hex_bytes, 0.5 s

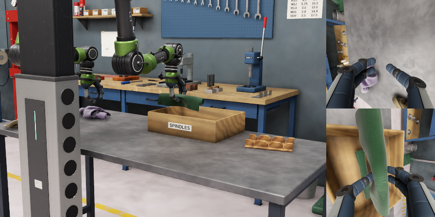R 82 288 1982, 33 84 44, 50 -55 67, 23, tips 0 -20 145, 12 20 147, -12 20 147. L -340 311 2078, 30 87 40, -52 50 -69, 23, tips 0 21 145, 12 -19 147, -12 -19 147. Base. Camera 458, 0 17 99, 100 0 0

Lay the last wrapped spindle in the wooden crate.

7FA800802800800800EFF8008008008008008008008008008057FE800800800800CF98008008008008008008008008008297427FF
